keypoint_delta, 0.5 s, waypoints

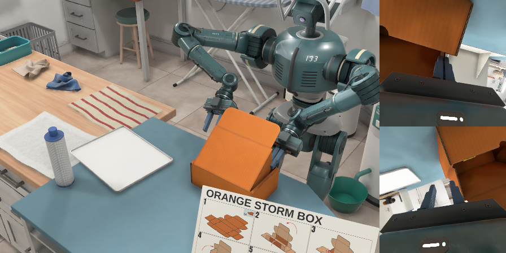R 42 949 1400, -39 51 -76, 83 -16 -54, 34. L 239 971 1210, -58 38 -72, 80 7 -60, 2. Base. Camera 1086, -2 55 83, 100 4 0

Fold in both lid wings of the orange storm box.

R393492474528537476658471481 L500500499498503503505504498 B500500500
